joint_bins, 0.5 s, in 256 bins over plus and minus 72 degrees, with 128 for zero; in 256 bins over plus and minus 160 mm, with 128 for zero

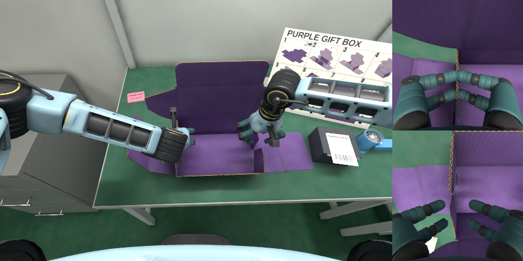R joints 82 51 -101 109 -101 75 147, 436 -193 106, 0 1 -100, -4 100 1, 35, tips 19 -26 112, 19 25 111, -19 25 111, -19 -24 111. L joints 84 25 -119 113 -148 73 21, 464 63 77, 59 2 -80, 3 -100 0, 0, tips 19 5 106, 19 -6 107, -19 -8 108, -19 6 109. Torso joints 754. Base. Head 0 57. Camera 123 -1 640, 54 0 -84, 0 -100 0

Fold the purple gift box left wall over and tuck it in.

122 126 126 123 123 122 127 88 128 128 128 128 128 128 128 128 128 128 128 128 128 128 128 128 128 128 128 0 128 128 128 128 128 128 128 128 128 128 128 127 128 128 128 128 128 128
